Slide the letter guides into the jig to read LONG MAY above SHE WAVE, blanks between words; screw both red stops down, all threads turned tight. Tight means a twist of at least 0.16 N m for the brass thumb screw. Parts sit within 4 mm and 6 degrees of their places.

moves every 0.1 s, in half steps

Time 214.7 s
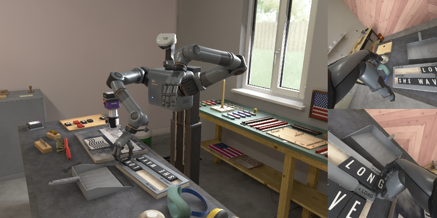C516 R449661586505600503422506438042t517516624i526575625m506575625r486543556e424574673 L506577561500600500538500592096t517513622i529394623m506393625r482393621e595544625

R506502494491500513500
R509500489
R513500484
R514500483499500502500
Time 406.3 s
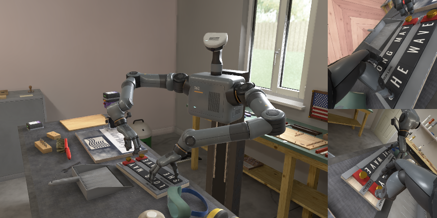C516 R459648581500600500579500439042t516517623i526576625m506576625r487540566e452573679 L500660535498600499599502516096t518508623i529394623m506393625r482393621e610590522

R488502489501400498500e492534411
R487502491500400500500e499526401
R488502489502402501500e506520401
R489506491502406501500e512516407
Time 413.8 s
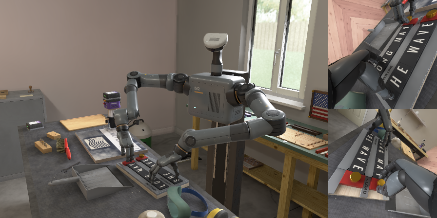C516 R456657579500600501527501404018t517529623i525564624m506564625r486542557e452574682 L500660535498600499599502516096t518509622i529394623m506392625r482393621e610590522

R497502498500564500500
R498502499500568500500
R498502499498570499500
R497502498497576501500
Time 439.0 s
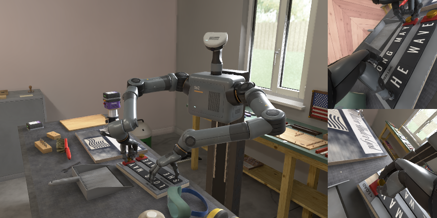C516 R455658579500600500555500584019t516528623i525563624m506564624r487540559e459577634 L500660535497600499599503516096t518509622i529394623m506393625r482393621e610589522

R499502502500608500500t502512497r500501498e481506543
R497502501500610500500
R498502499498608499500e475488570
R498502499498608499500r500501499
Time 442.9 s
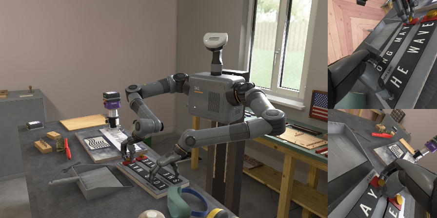C516 R455658578501600500427500568019t516528623i525563624m506563625r486543556e455588646 L500660535498600499599503516096t517509622i529394623m506393625r482393621e610590522

R498502499500498500500t500506499i500498500m500497499
R498502499500496500500t500499500i500500499m500500501
R498502499500492500500i500501500m500501500
R498504499500488500500t500499500i500502500m500502500
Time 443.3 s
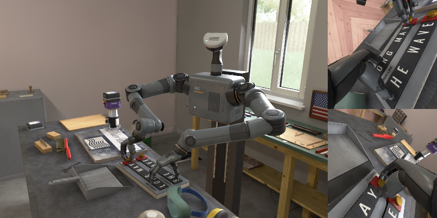C516 R455658578501600500424500565022t517526623i525565624m506565625r486543556e455588647 L500660535498600499599503516096t517509622i529394623m506393625r482393621e610590522

R498504499500476500500t500498500i500502500m500503499 Lm500502500
R498502499500460500500t500497500i500503500m500503500
R499500497500434500500t500494500i500505500m500506500r500498504
R499500497500410500500t500496500i500505500r500499505e484466557 Lm500502501
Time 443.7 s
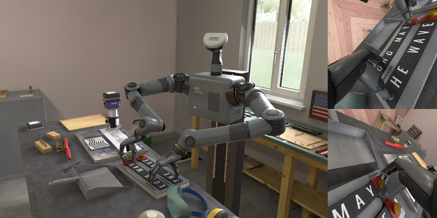C516 R455658578501600500408500540029t516523623i525568624m506569625r486542557e453586652 L500660535498600499599502516096t517509622i529394623m506393624r482393621e610590522

R500500500500398500500t500498500r500499505
R500500500498396499500r500499506
R500502500498396499500r500499505e495462588
R500500500500396500500r500499504 Lm500502502
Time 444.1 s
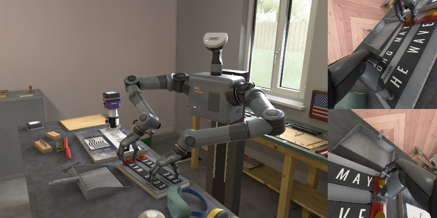C516 R456658578501600500410501457034t516521623i526571624m506572625r487541565e451578668 L500660535498600499599502516096t517509622i529394623m506393624r482393621e610590522

R500500500500396500500
R499502502501394498500
R497502501499394497500e510462543
R496500499499400497500
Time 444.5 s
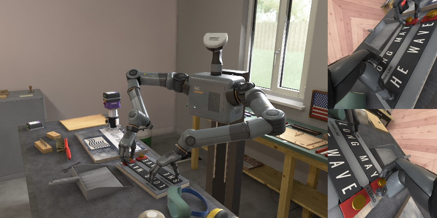C516 R456659579500600501466502406034t516521623i526571624m506572625r487540566e452571681 L500660535498600499599503516096t517509622i529394623m506393625r482393621e610590522

R495498497498422499500
R493498496498448499500e502458479
R495500497498474499500
hold
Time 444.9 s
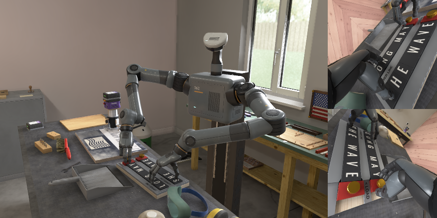C516 R456658579500600500499500400034t516521623i526571624m506572625r487540566e453563679 L500660535497600499599503516096t517509622i529394623m506393625r482393621e610589522

hold
Lm500502500
hold
hold
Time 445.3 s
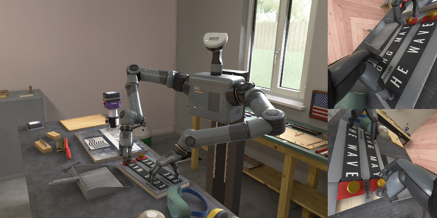C516 R456658579500600500499500400034t516521623i526571624m506572625r487540566e453563679 L500660535498600499599502516096t517509622i529394623m506393624r482393621e610590522

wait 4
Rt500501500m500498500
Rt500507500i499495500m500495500 Lt501499500
Rt500510500i499491500m500495500 Lm500501502
Rt500504500i500496500m500495500
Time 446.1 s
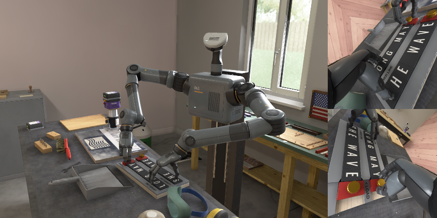C516 R456658579500600500499500400024t516527624i525567624m506568625r487540566e453563679 L500660535498600499599502516096t518509622i529394623m506393624r482393621e610590522

Rt500504500i500496500m500495500
Rt501502499i500499500m500499499
Rt501507498i500497499m500497498r500500498 Lm500502501
Rt501508498i500497499r500500497
Rt501508498i500496499m500496499r500500497
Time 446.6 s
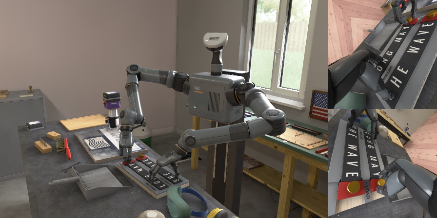C516 R456658579500600500499500400020t516529623i525565624m506565624r487540565e453563679 L500660535497600499599503516096t518509622i529394623m506393625r482393621e610590522

R499502497501514498500r500500497 Lt500499500
R499502497501532498500r500500497
R499502497500554500500t501508498i500496499r500500497 Lm500501500
R499502497500572500500t501510498i500495499m500496499r500500497
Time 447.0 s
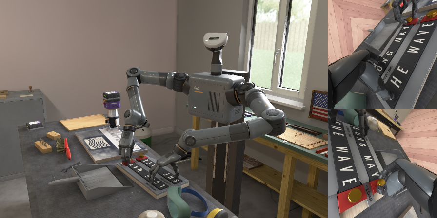C516 R456658579501600501470501405019t516529623i525565624m506565624r487540560e453568682 L500660535498600499599502516096t518509622i529394623m506393625r482393621e610589522

R499502497500584500500t502511497m500495498e494534487
R498502496500586500500t502512497i500494498r500501498
R498502496499572502500r500501498
R498502496499554502500i499493498m500494498 Lm500502501
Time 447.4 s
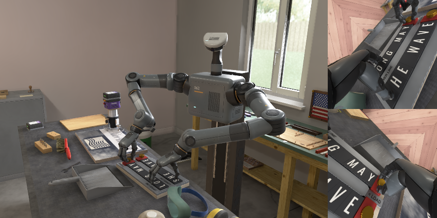C516 R456658579501600500424500435019t516529623i525565624m506564624r487541558e452575677 L500660535498600499599502516096t518508622i529394623m506393624r482393621e610589522

R498502496500534500500r500501499 Lt499500501
hold
hold
Lt500499500
hold
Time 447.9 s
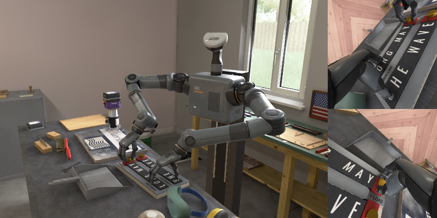C516 R456658579501600500417501444018t516529623i525564624m506564624r487542557e451577674 L500660535498600499599502516096t517509622i529394623m506393624r482393621e610589522

hold
hold
R498502499500520500500
R497502498500542500500e498508467
R498502496501572498500t501511497i500495499m500496499r500501499
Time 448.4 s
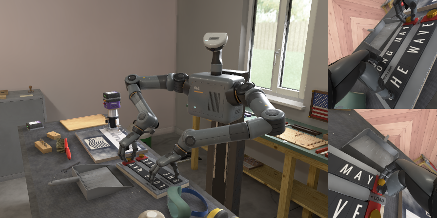C516 R456658579501600499412501452018t516529623i525564624m506564624r487542557e451578671 L500660535498600499599502516096t517509622i529394623m506393624r482393621e610590522

R498502496503596499500t501509498m500497499
R498502496502606501500t501511497m500496499e509534415
R497502498502608501500t502512497i500494499
R497502498500610500500t502513496m500495498e519536424
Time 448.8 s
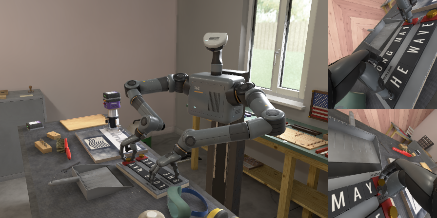C516 R455658578501600499404501528019t516529623i525564624m506564624r486543556e453585654 L500660535498600499599502516096t517509622i529394623m506393624r482393621e610589522

R497502498501606498500e520524430
R497502498503582499500t503513497e515496445
R498502499502554501500e508474462
R498502499500528500500 Lm500502502
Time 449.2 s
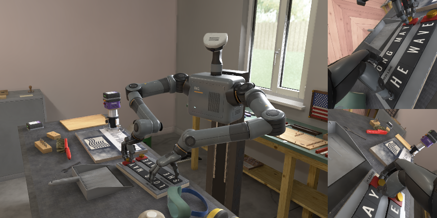C516 R455658578500600500437500578018t516529623i525564625m506564624r486543556e456585643 L500660535498600499599502516096t517509622i529394623m506393624r482393621e610590522

Rt503511497i500495498
R498502499501502498500t503509498m500496499
Rt503511497 Lm500502501
Rt503512497i500494499m500495499
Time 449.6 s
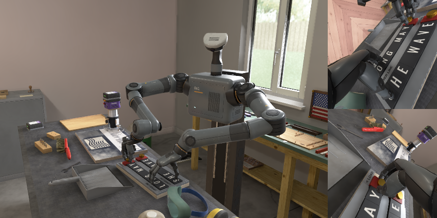C516 R455658578501600500441500581019t516529623i525564624m506565625r486543556e456585642 L500660535497600499599503516096t517509622i529394623m506393625r482393621e610590522

Rm500495498 Lt501499500
Ri499493498
Rt502511497i500494498
R497502498500498500500t501504499i500498499m500498499 Lm500502500
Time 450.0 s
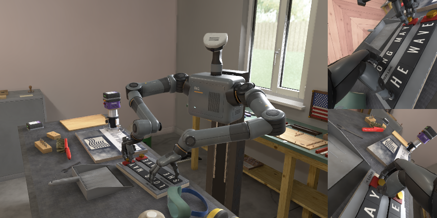C516 R455658578501600500440500580019t516529623i525564624m506564624r486543556e456585642 L500660535497600499599503516096t518509622i529394623m506393625r482393621e610590522

Rt500499500i500501500m500501500e499486497
R498502499500494500500t500499500i500501500m500501500
R498502499500490500500t500499500i500502500m500502500e498480499
R498502499500478500500t500498500i500503500m500503500e496478507
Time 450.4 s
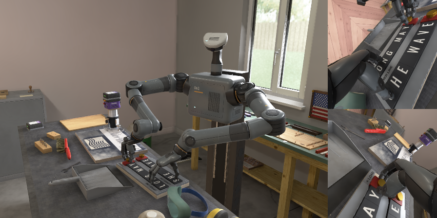C516 R455658578500600500435500576023t516527623i525566624m506566624r486543556e456582642 L500660535498600499599502516096t518509622i529394623m506393624r482393621e610590522

R498502499500464500500t500496500i500505500m500505500r500500501 Lt500499500
R498500499500442500500t501494500i500505500m500505500r500499505
R498500499500420500500t501496500
R500502500500408500500r500499505
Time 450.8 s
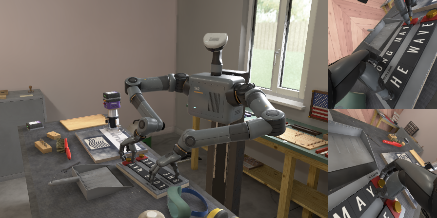C516 R455658578501600500411500545033t517522623i526571624m506571624r487542560e453578648 L500660535498600499599502516096t518509622i529394623m506393624r482393621e610590522

R501502498500406500500r500499505
R501500498500406500500r500499505 Lm500502502
R500500500500406500500r500499504
R498502499500404500500e497474577
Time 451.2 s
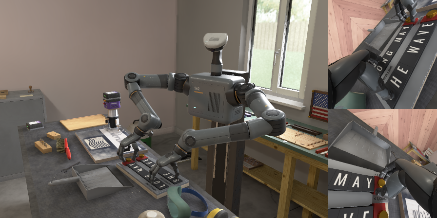C516 R456658578500600501405500469034t517521623i526572624m506572624r487540566e451573663 L500660535498600499599502516096t518509622i529394623m506393625r482393621e610590522

R497502501499404497500
R497502501499404497500
R497504501498406499500 Lt499502501
R497502498498406499500e508468542 Lt499502500
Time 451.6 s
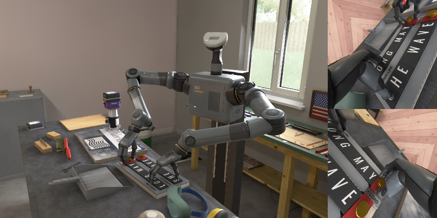C516 R456659579500600501448501414034t517521623i526572624m506572624r487540567e452569677 L500660535497600499599503516096t517509622i529394623m506393625r482393621e610589522

R497502501501406498500
R497498498499422497500 Lt500501499m500502500
R495498497498446499500
R495500497498470499500 Lt500499500
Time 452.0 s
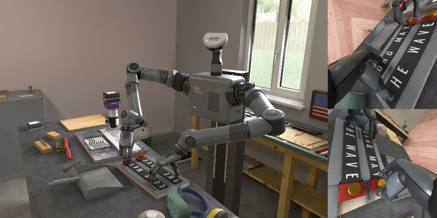C516 R456658579500600500497500400034t517521623i526572624m506572624r487540567e453560678 L500660535498600499599503516096t517510622i529394623m506393624r482393621e610590522

Lm500501501
Lt500498501
hold
hold
Lt500499500
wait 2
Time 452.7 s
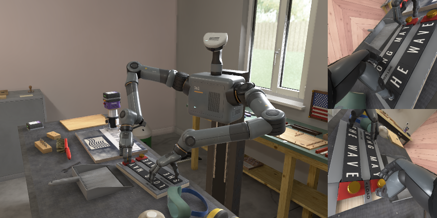C516 R456658579501600500499500400034t517521623i526572624m506572624r487540567e453559676 L500660535498600499599502516096t517509622i529394623m506393624r482393621e610590522

Lm500502501
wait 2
Rt500506500i499495500m500495500
Rt500510500i499490500
Rt500504500i500495500m500495500
Rt500503500i500495500m500495500
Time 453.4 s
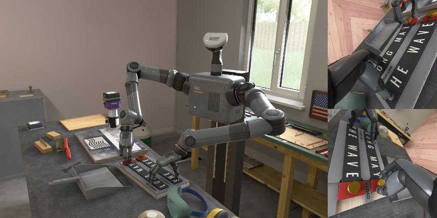C516 R456658579501600500499500400022t517527624i525565625m506566625r487540567e453559676 L500660535498600499599502516096t517509622i529394623m506393624r482393621e610590522

Rt500498500i500500499m500495500
Rt501503499i500497499m500499499r500500499
Rt501508498i500496499m500499499r500500497
Rt501509498i500495499m500498498
R498502499500512500500m500496498r500500497 Lt501499500
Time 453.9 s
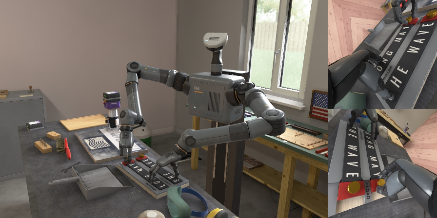C516 R456658579501600500498500400020t517529623i525565624m506565624r487540564e453559676 L500660535498600499599502516096t517509622i529394623m506393624r482393621e610590522

R499502497502530501500i500495499m500496499r500500497
R497502498502552501500r500500497
R497502498500572500500r500500497e495536511
R497502498498582499500t502509498i500495499r500500497 Lt500499500
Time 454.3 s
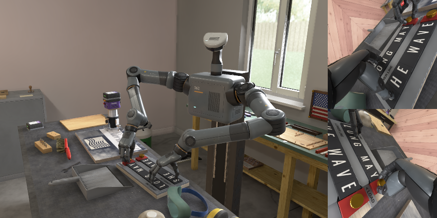C516 R456658579501600501457501410019t515529623i525564625m506565624r487540560e452566680 L500660535498600499599502516096t518509622i529394623m506393624r482393621e610589522

R498502496500584500500i500494498m500495498
R497502498500574500500t503510497r500501498
R497502498500558500500t505511498e496514463
R496502499500536500500t506512497r500501499
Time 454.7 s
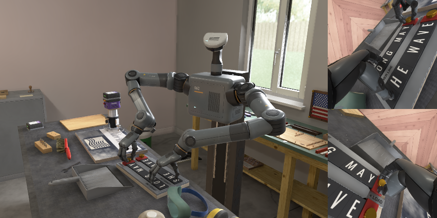C516 R456658578501600500420501440019t513529623i525563624m506565624r487541558e451571673 L500660535498600499599502516096t518509622i529394623m506393624r482393621e610590522

R497502501502516501500r500501499
Rr500501499
Rt507512497m500494498r500501499 Lm500503502
hold
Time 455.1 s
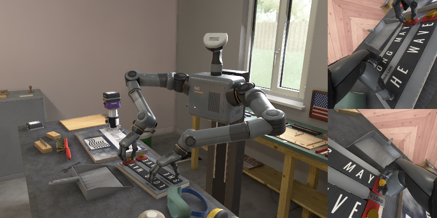C516 R456658578501600500418501443019t514529623i525563624m506565624r486543557e451572672 L500660535498600499599502516096t518509622i529394623m506393625r482393621e610590522

hold
Lm500503501
hold
Rt504506499i500497499m500497499
R496502499500498500500t500501500i500500501m500499500
R496502499500494500500t500499500i500501500m500501500
R497502501500492500500t500499500i500502500m500502500
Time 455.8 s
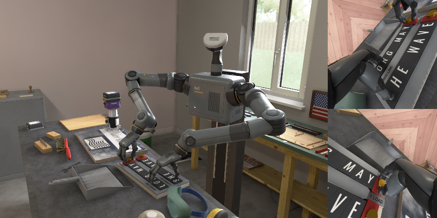C516 R456658578501600500418500442020t513528623i525564625m506566624r486543556e451571672 L500660535497600499599503516096t518509622i529394623m506393625r482393621e610590522

R497502501501482498500t501498500i500502500m500503500 Lm500502500
R497502501501468498500t501498500i500503500m500503500
R497500501500452500500t501494500i501508500m500506500r500499504
R498500499500434500500t502494500r500499505e506478531
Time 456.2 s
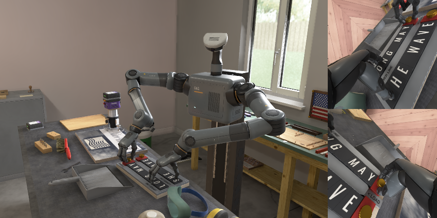C516 R456658579501600501434501425028t514524623i525569624m506570624r487542557e452570677 L500660535498600499599502516096t518509622i529394623m506393624r482393621e610590522

R498500499500440500500r500499505
R498500499498468499500t502498500r500499505
Rr500499505
Lm500502502
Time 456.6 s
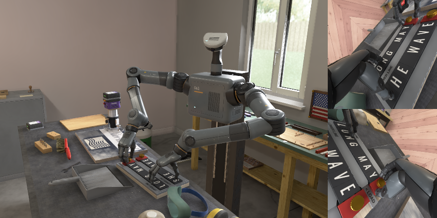C516 R456658579501600500457500410037t517520623i526573624m506573624r487541565e452567680 L500660535498600499599502516096t518509622i529394623m506393624r482393621e610590522

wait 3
Rr500500501
R499502497
hold
hold
